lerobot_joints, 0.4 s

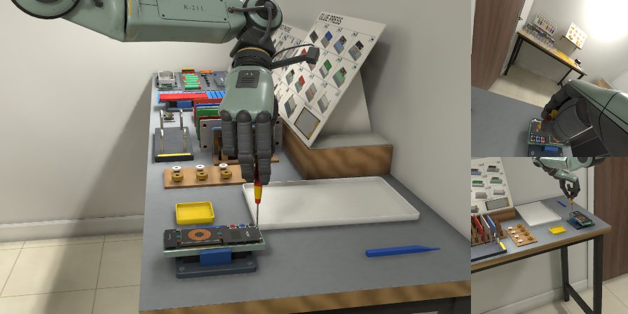R joints 7 44 41 -37 -108 122, 640 -208 140, -4 -11 -99, -68 -72 10, 1, tips 21 44 149, 31 67 150, 8 63 150, -14 50 71. Torso joints 824. Base. Camera 245 -787 425, 49 80 -35, 85 -52 0
{"j1.pos": 7.2, "j2.pos": 43.6, "j3.pos": 41.4, "j4.pos": -37.0, "j5.pos": -108.0, "j6.pos": 122.4, "grip.pos": 1, "thumb_x.pos": 21.1, "thumb_y.pos": 44.4, "thumb_z.pos": 148.6, "index_x.pos": 31.3, "index_y.pos": 66.6, "index_z.pos": 150.5, "middle_x.pos": 7.5, "middle_y.pos": 62.8, "middle_z.pos": 149.5, "ring_x.pos": -13.5, "ring_y.pos": 49.8, "ring_z.pos": 71.5, "t1.pos": 824.2, "forward.pos": 0.0, "left.pos": 0.0, "turn_left.pos": 0.0}

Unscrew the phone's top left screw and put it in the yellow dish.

{"j1.pos": 7.2, "j2.pos": 44.2, "j3.pos": 39.1, "j4.pos": -36.6, "j5.pos": -106.6, "j6.pos": 123.5, "grip.pos": 0, "thumb_x.pos": 21.9, "thumb_y.pos": 48.5, "thumb_z.pos": 147.5, "index_x.pos": 30.1, "index_y.pos": 61.8, "index_z.pos": 148.8, "middle_x.pos": 7.7, "middle_y.pos": 63.0, "middle_z.pos": 149.6, "ring_x.pos": -13.5, "ring_y.pos": 49.8, "ring_z.pos": 71.6, "t1.pos": 824.2, "forward.pos": -0.1, "left.pos": 0.0, "turn_left.pos": 0.0}
